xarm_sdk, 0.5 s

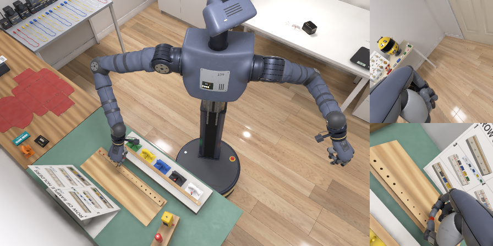R 352 -436 159, -25 2 -97, 94 -24 -25, 0, tips 18 35 106, 19 56 108, 7 43 68, -10 41 61, -21 40 55. L 301 565 343, 1 0 -100, -75 -67 0, 0, tips 21 -44 80, 18 -47 124, 6 -44 74, -10 -40 66, -22 -38 60. Base. Camera 897 37 1444, -53 -12 -84, -17 98 -3
right.set_servo_cartesian([352.2, -436.3, 159.3, -165.8, 2.4, 76.1])
right.set_gripper_position(0)
right.move_thumb(17.8, 35.4, 106.1)
right.move_index(19.1, 56.0, 108.3)
right.move_middle(6.6, 43.5, 68.1)
right.move_ring(-9.6, 41.2, 61.2)
right.move_little(-21.2, 40.0, 55.3)
left.set_servo_cartesian([301.2, 565.5, 343.4, -179.8, -0.2, -48.3])
left.set_gripper_position(0)
left.move_thumb(20.8, -44.1, 80.3)
left.move_index(17.6, -46.8, 124.2)
left.move_middle(6.1, -43.6, 74.5)
left.move_ring(-9.5, -40.4, 66.3)
left.move_little(-22.4, -38.5, 59.8)
base.move(0.0, 0.0, 0.0)

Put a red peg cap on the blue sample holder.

right.set_servo_cartesian([360.9, -343.9, 162.8, -165.5, -2.9, 113.3])
right.move_thumb(18.2, 37.1, 105.7)
right.move_index(19.4, 53.6, 107.2)
right.move_middle(6.5, 43.5, 68.8)
right.move_ring(-9.6, 41.4, 61.1)
right.move_little(-21.0, 40.1, 55.3)
left.set_servo_cartesian([301.3, 565.6, 343.3, -179.8, -0.2, -48.3])
left.move_thumb(21.6, -44.4, 80.4)
left.move_index(16.9, -48.6, 125.2)
left.move_middle(6.0, -43.2, 74.0)
left.move_ring(-9.7, -39.8, 66.7)
left.move_little(-22.5, -38.9, 60.3)
base.move(0.0, -0.1, 0.0)
